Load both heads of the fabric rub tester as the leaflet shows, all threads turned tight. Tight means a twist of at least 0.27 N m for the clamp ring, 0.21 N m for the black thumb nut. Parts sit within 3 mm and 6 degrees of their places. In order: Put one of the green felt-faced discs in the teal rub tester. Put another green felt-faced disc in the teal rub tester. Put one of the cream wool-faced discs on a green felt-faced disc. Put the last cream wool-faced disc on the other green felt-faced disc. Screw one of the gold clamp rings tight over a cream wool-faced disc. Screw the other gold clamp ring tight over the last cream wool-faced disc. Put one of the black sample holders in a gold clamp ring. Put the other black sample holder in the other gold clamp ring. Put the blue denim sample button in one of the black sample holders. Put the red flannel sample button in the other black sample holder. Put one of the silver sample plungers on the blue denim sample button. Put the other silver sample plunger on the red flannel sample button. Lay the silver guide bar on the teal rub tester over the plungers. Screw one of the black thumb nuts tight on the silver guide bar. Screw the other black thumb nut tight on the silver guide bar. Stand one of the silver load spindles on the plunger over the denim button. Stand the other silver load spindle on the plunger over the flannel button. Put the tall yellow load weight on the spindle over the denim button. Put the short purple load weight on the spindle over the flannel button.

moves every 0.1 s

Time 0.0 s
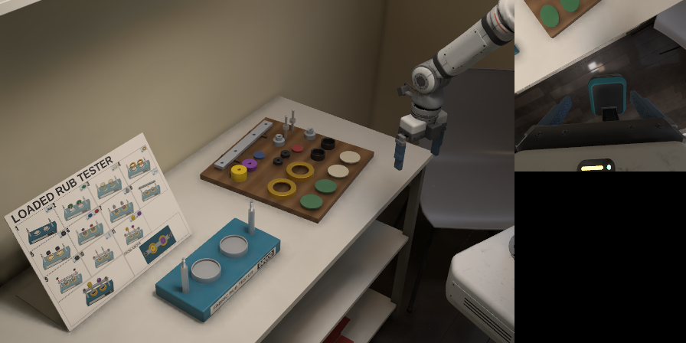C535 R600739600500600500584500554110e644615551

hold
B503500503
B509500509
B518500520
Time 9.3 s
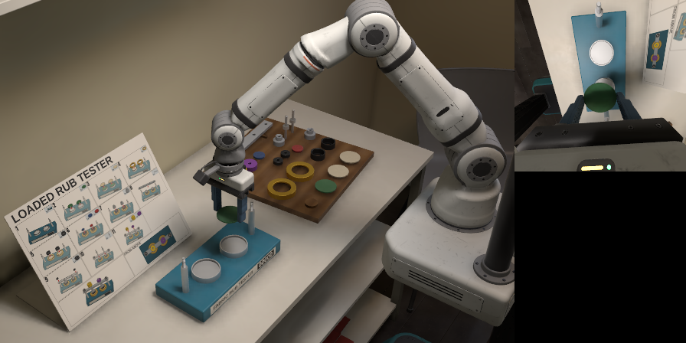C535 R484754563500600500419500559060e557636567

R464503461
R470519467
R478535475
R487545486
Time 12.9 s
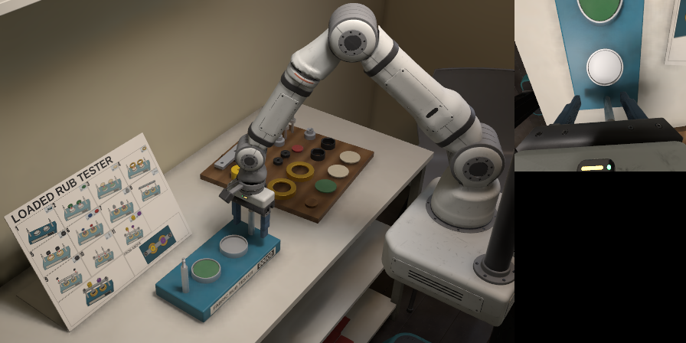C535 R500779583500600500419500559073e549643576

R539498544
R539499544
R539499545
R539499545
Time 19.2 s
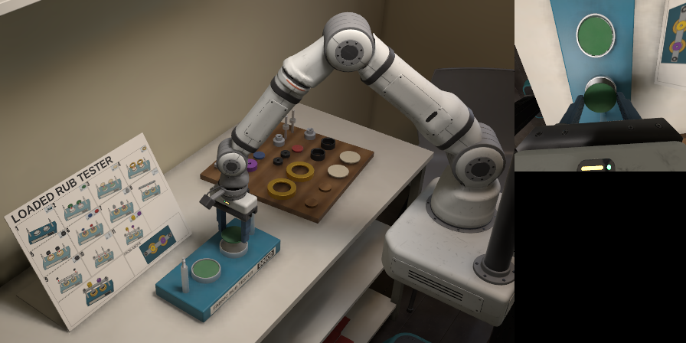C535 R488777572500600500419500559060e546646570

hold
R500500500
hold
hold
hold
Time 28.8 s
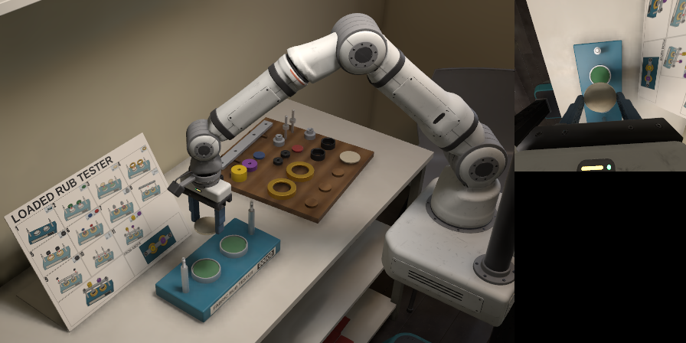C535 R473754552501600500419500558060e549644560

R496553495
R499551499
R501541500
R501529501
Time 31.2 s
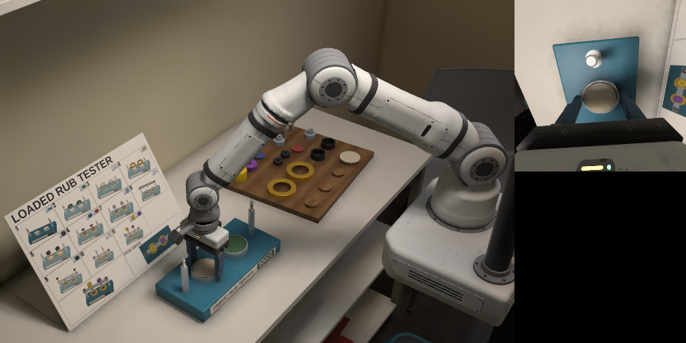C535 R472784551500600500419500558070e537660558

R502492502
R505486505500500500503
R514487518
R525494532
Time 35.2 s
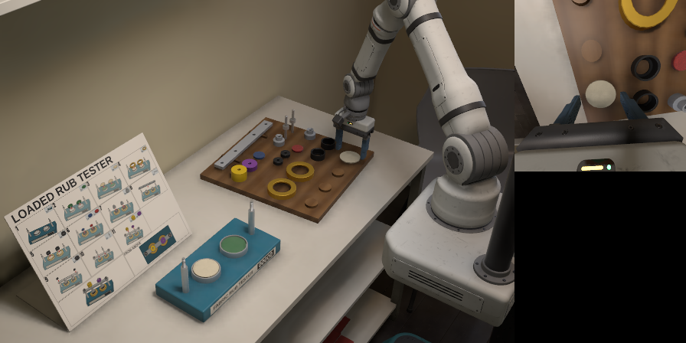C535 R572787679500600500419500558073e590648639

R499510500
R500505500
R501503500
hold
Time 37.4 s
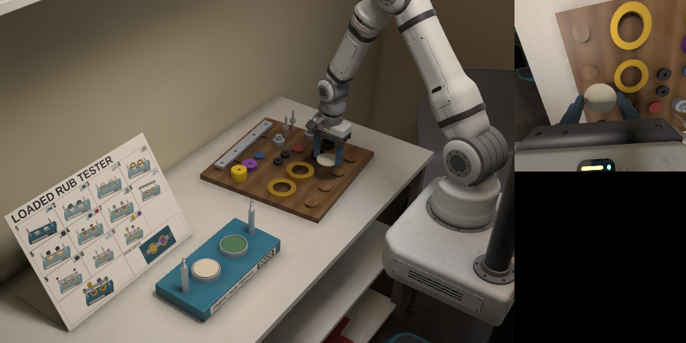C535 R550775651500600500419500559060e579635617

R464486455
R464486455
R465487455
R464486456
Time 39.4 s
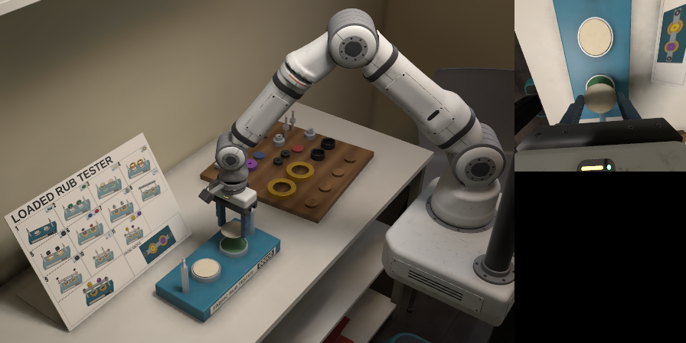C535 R488774572501600500419500559060e548645571

R501516500
hold
hold
R500500500
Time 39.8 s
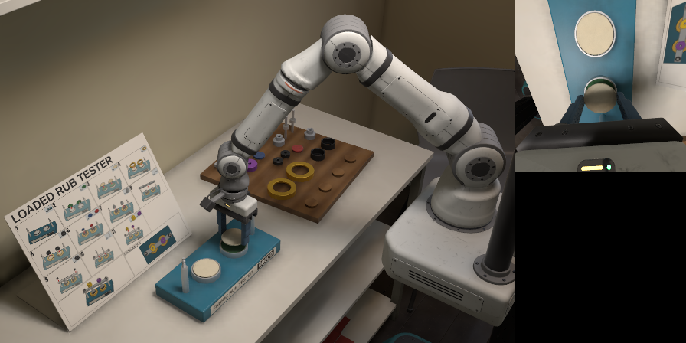C535 R488778572500600500419500558060e546647571

R500500500
hold
hold
hold
R500506500
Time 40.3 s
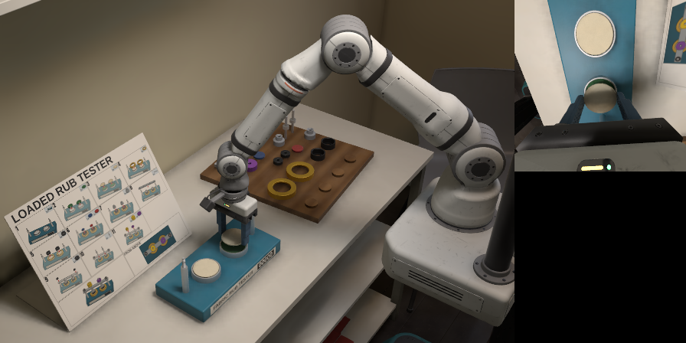C535 R488778572500600500419500558060e546647571

R499512500
R499513500
R500509500
R500505500
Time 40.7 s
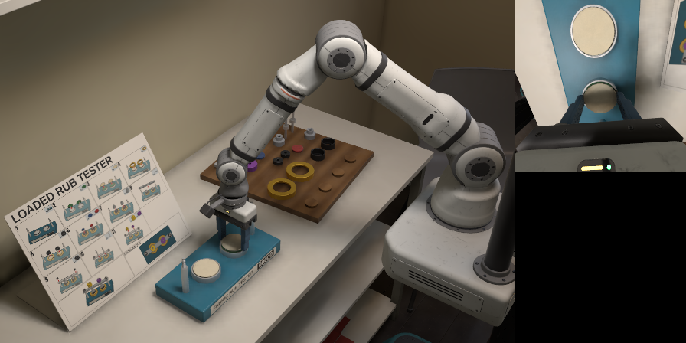C535 R488783572500600500419500558060e543650571

R500503499
hold
hold
hold
R500500500500500500510
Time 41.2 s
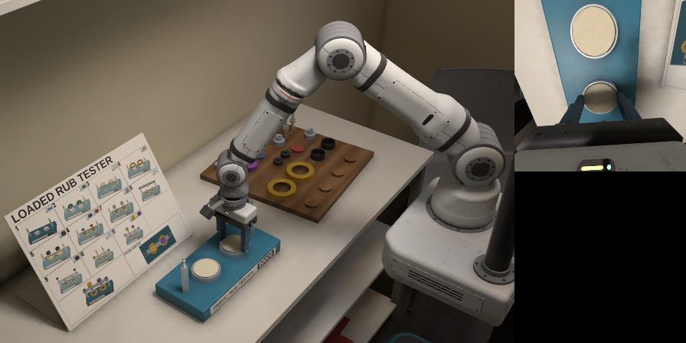C535 R488784572500600500419500558060e543651571

hold
hold
hold
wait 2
R501492502500499500500
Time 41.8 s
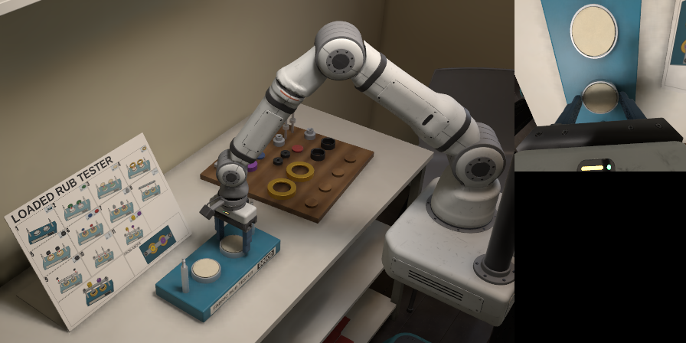C535 R488784572500600500419500559070e543651571

R503486506500497500521
R508487516500491500500
R513495526500486500500
R516500533500482500500
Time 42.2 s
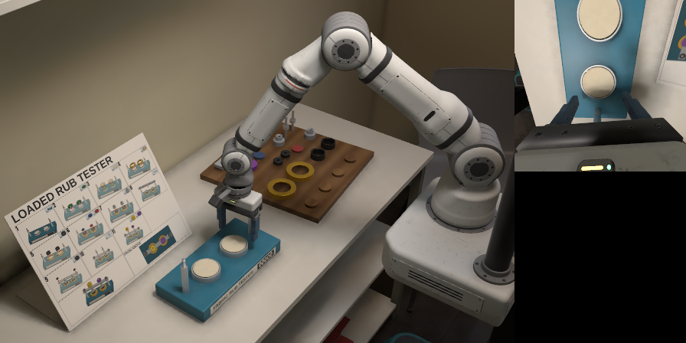C535 R491780580500600500411500546086e546647574

R516500535500480500500
R517500535500480500500
R517500535500480500500
R517500536501480500500
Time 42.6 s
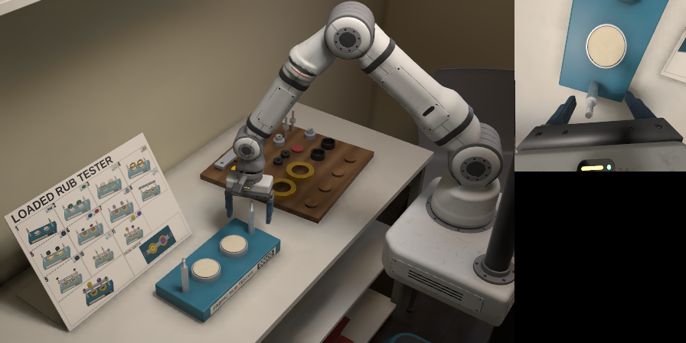C535 R498780595500600499402500519091e549645583

R518499536501480500500
R517499535501480500500
R517500535500480500500
R517500535500480499500
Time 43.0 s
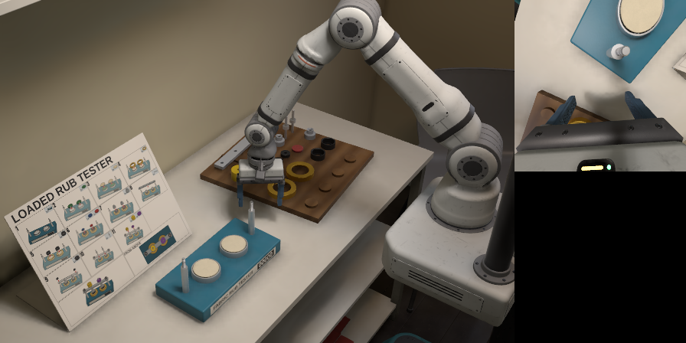C535 R505780609500600500400500490091e552644592

R517500536500480500500
R517500536501480500500
R518500535501480500500
R517500535501480500500
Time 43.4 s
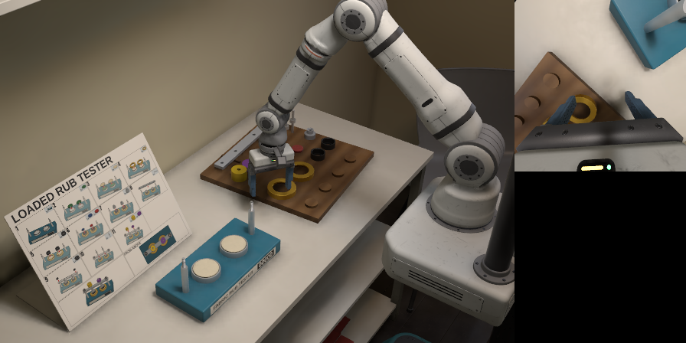C535 R511780622500600500406500466091e556643600

R517500535500480500500
R517500535500480499500
R515501532500482499500
R511508522501487500500
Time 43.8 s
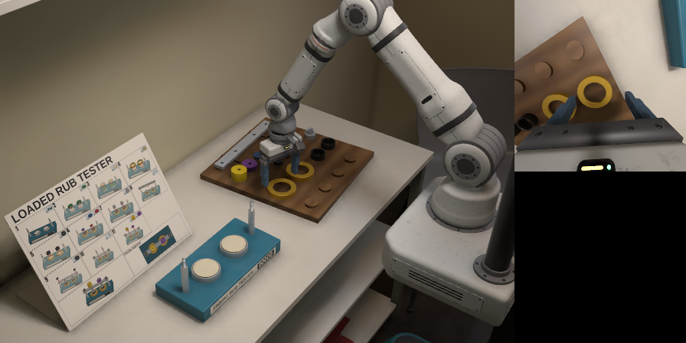C535 R518780638500600500421500439091e560644609

R506515512501493500500
R503513504500497500500
hold
R500500500
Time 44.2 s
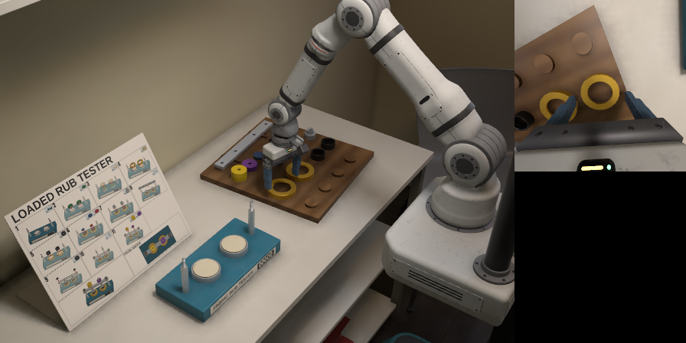C535 R519784640500600500423500436091e559647612

hold
hold
hold
hold
R500508500
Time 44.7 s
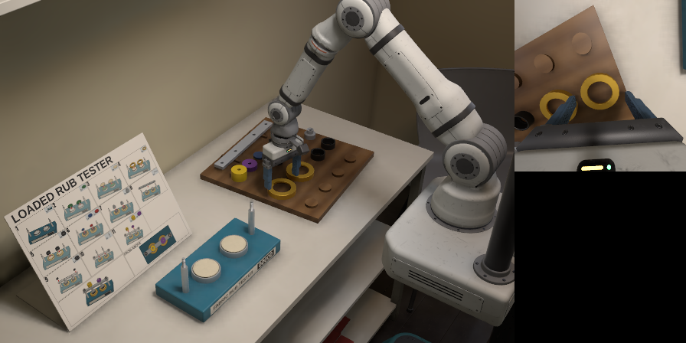C535 R519785640500600500423500436091e559647612

R500517500
R500518500
R500513500
R500507500
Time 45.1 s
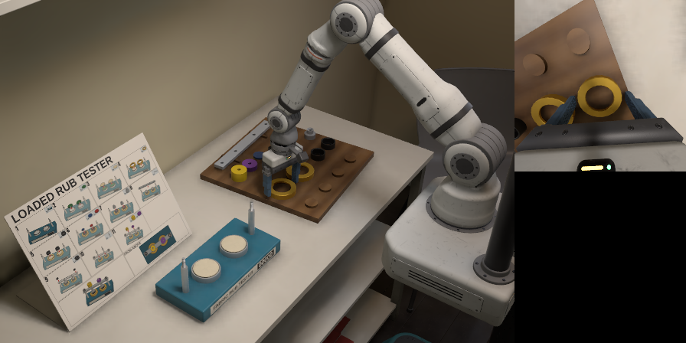C535 R519791640500600500423500436091e557651614

R500504500
hold
hold
R501500500500500500481
hold
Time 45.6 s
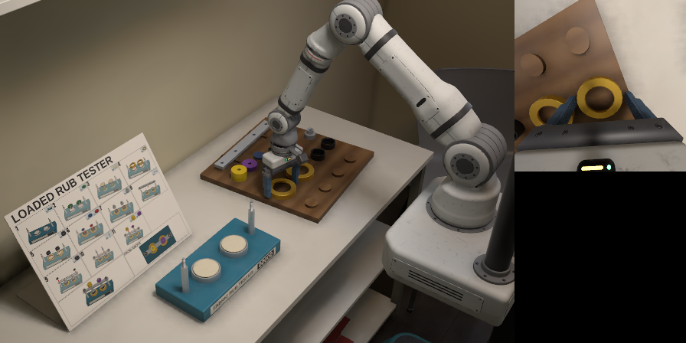C535 R519792640500600500423500436091e556652614

hold
hold
hold
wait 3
R500491500
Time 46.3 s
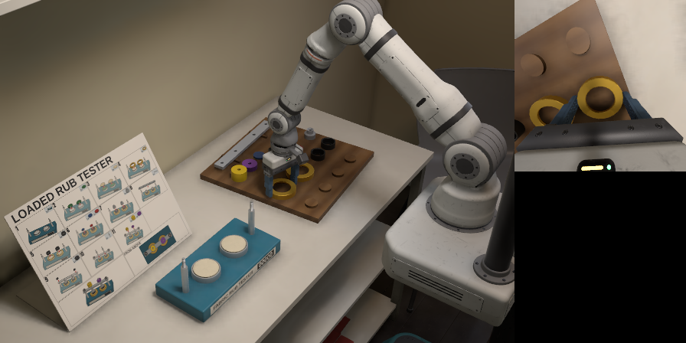C535 R519792640500600500423500436081e556652614

R500481500
R500467500
R500456499
R499448497
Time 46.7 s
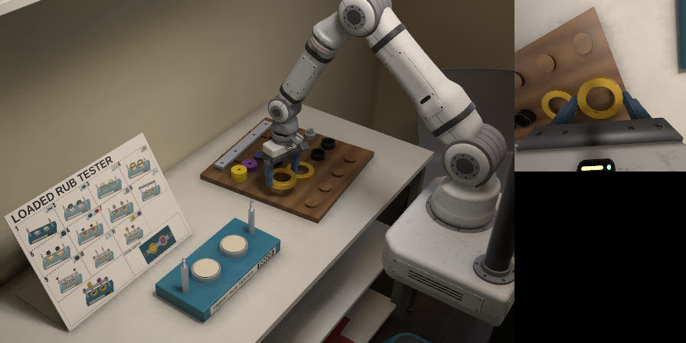C535 R519780640500600500423500436081e561644611

R497446493500498500500
R490453482500495500500
R483463470500492500500
R477477459500490499500
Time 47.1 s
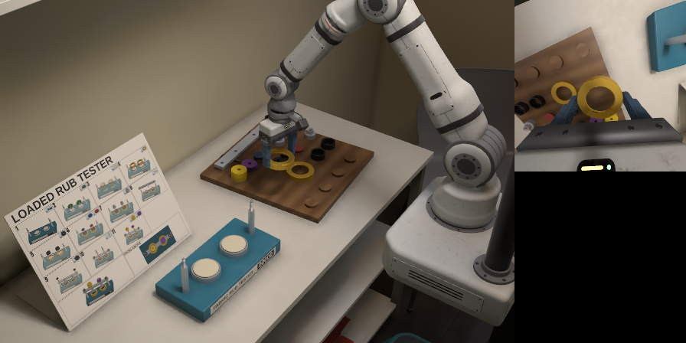C535 R515761633500600500427500431081e569633601

R475488454500489500500
R474495452500488500500
R474497451500487500500
R473497451500487500500
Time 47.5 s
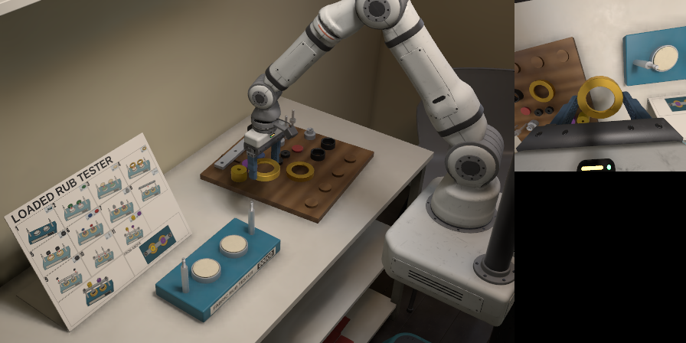C535 R505758613500600501440501420081e565632590

R474497451499488500500
R474497451499488501500
R474497451499488501500
R473497451500487500500
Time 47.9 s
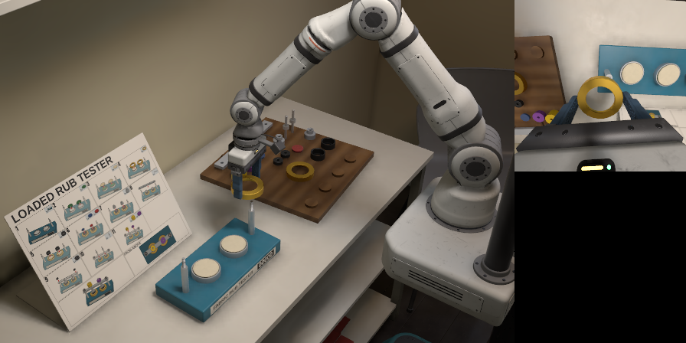C535 R494757593500600500455500411081e560634580

R474497451500487500500
R474497451500488500500
R474497452500488500500
R474497452500488500500
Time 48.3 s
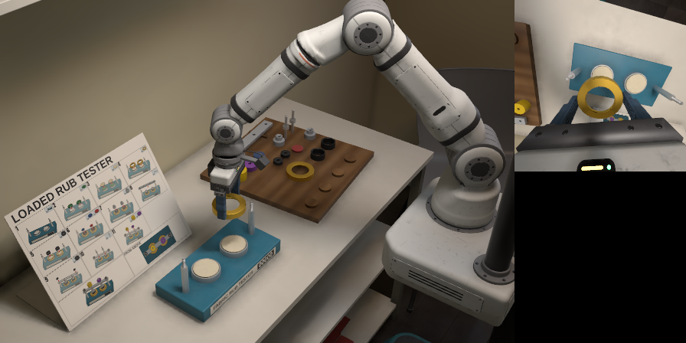C535 R484756573500600501472501404081e555638570

R474500452499488500500
R476510455499489501500
R479523461499490501500
R486537474500493500500
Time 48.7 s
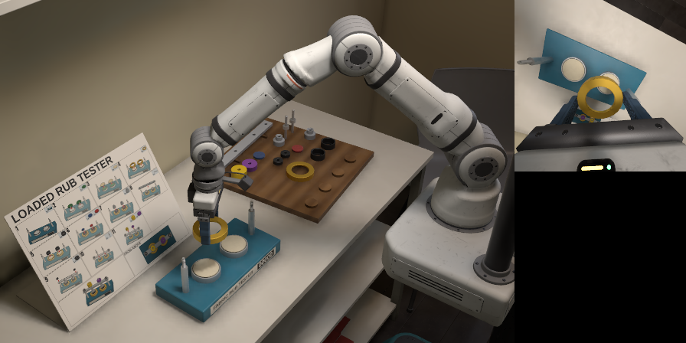C535 R474760554500600500487500401081e547645561

R493543487500496500500
R498538496
R500527500
R501513500
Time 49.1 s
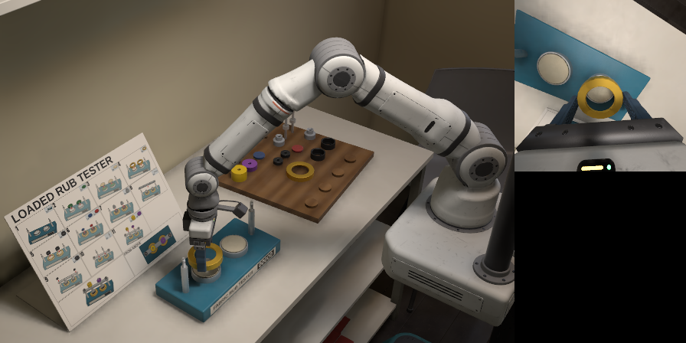C535 R472775551500600500491500400081e540655559

hold
hold
hold
hold
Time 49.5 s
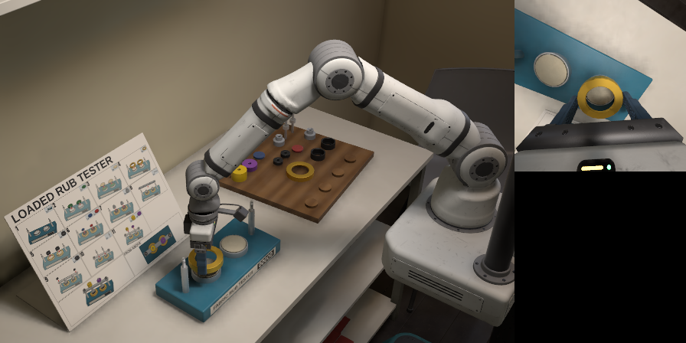C535 R472777551500600500491500400081e540655558

R500508501500500500504
R500516501
R500517500
R500510500
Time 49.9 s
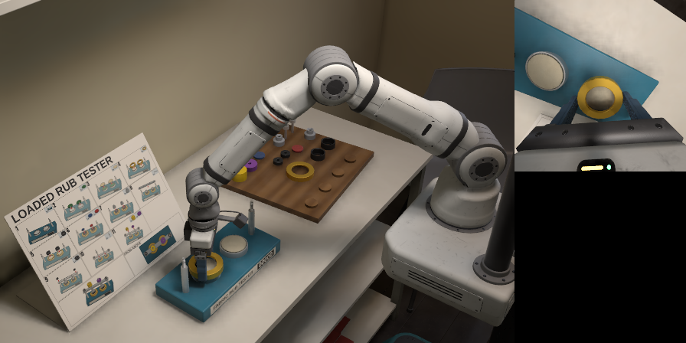C535 R472782551500600500491500400082e538659558

R500505500
R501503500500504500500
R500502500500523500500
R500501500500544500500
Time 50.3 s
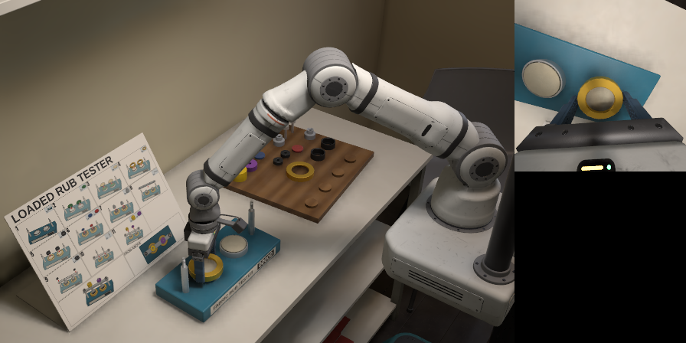C535 R472783551500600500470500405082e537659558

R500501500500556500500
R500501500499558500500
R500501500499559501500
R501500500500559501500
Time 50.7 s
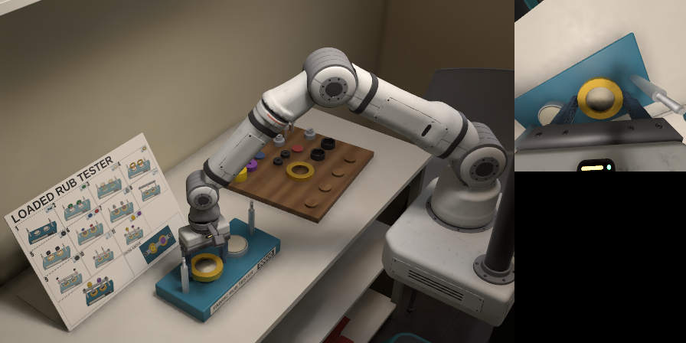C535 R472783551500600500410500457082e537660558

R501500500500559500500
R501500500499558500500
R501500500499558501500
R501500500500559501500
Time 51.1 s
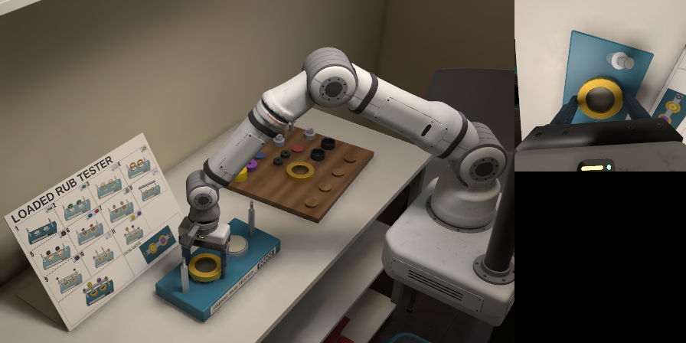C535 R472783551500600500407500538082e537660558

R501500500500559500500
R501500500500559500500
R501500500500558500500
R501500500500558500500
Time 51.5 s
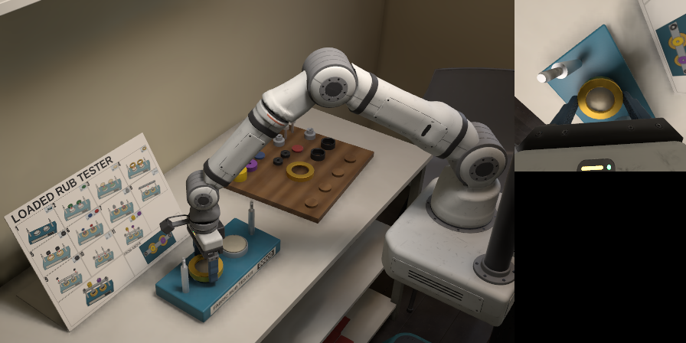C535 R472784551500600500466500594082e537660558

R501500500500559500500
R501500499500559500500
R501500499500559500500
R501500499499558500500
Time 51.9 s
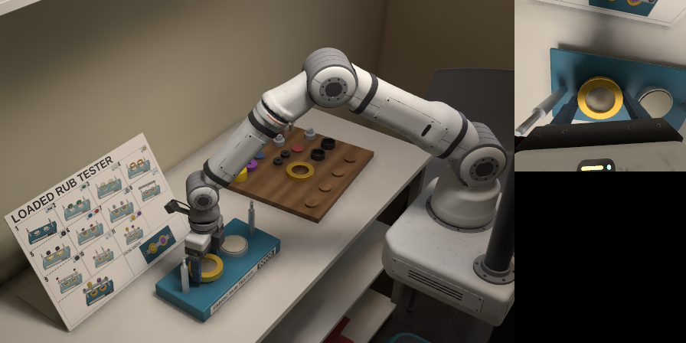C535 R472784551500600500537500593082e537660558

R501500499499558501500
R501500499499559501500
R501500499499559500500
R501500499499559500500
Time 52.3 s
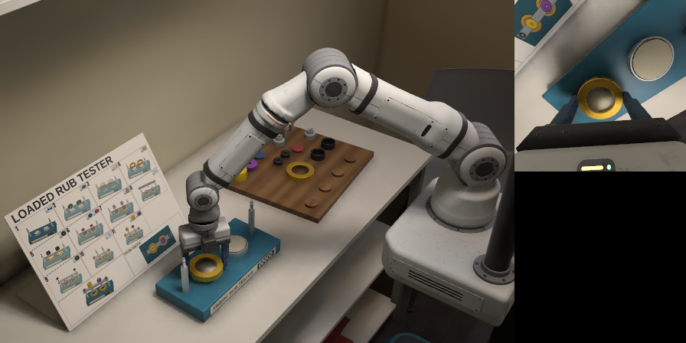C535 R472784551500600500597500525082e537660558

R501500499499558501500
R500500499500558501500
R500500499499559501500
R500500499499559501500
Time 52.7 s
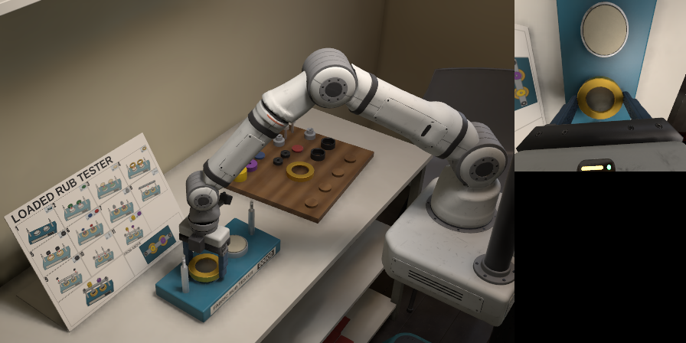C535 R472784551500600500583500445082e537660558

R500499499500558501500
R500499500500555500500
R500499499500536500500
hold
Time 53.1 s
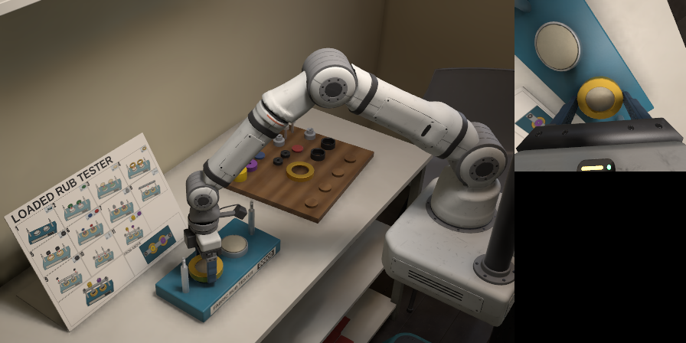C535 R472784551500600500536500407082e537660558

hold
hold
R500500499500500500510
R500500499500500500507
hold
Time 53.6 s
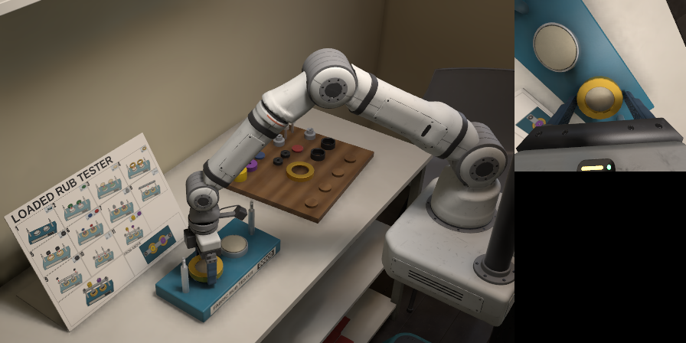C535 R472784550500600500535500406092e537660558

hold
R501500501500488500500
R501500500500466500500
R500499500500449500500
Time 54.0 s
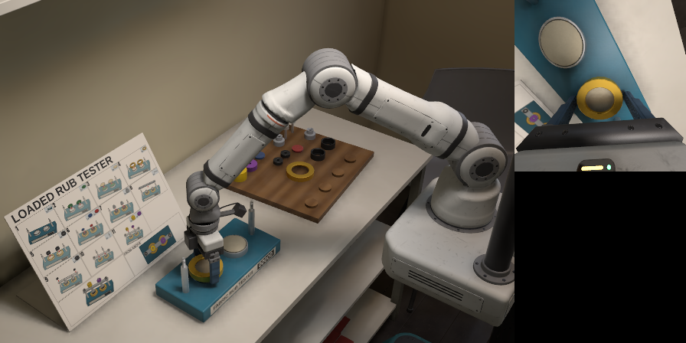C535 R472784551500600500554500416089e537660558

R500499500500443500500
R500499500500442500500
R500500500500442500500
R500500500500442500500
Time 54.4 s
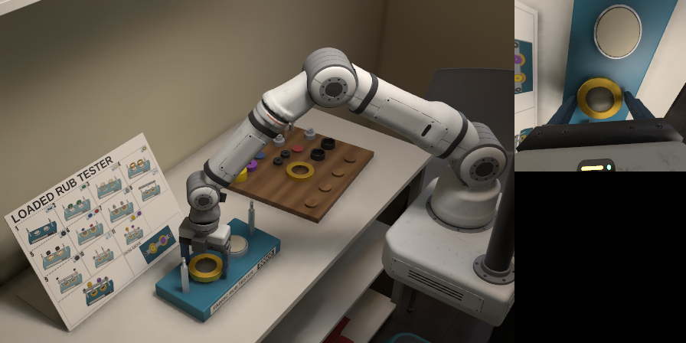C535 R472784550500600500598500481089e537660558

R500500500501442500500
R500500500501442500500
R500500500500442500500
R500500500500442499500
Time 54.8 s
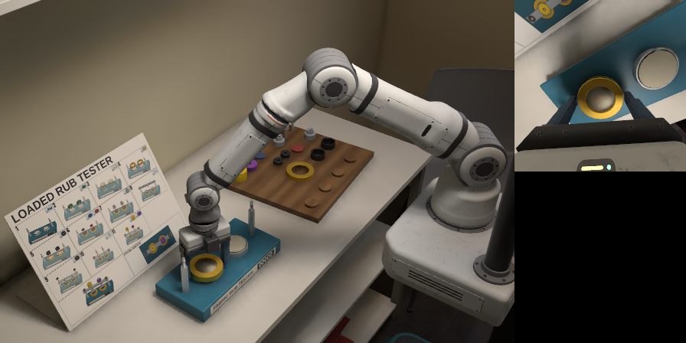C535 R472784550500600500580500560089e537660558

R500499500500442499500
R500499500501442500500
R501500500500443500500
R501500500500443500500
